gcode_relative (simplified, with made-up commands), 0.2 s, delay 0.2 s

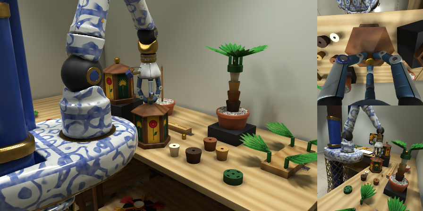R 393 112 937, 3 2 -100, 54 84 3, 17, tips 0 -16 146, 14 8 146, -16 9 146. Base. Camera -324 -737 1247, 64 71 -29, 74 -67 -2

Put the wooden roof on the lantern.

G91 G1 X0.0 Y0.0 Z0.0 A0.0 B0.0 C0.0 S22.4
M100 (thumb) 0.0 -6.4 1.1
M100 (index) 8.0 3.9 2.0
M100 (middle) -9.0 5.5 2.7
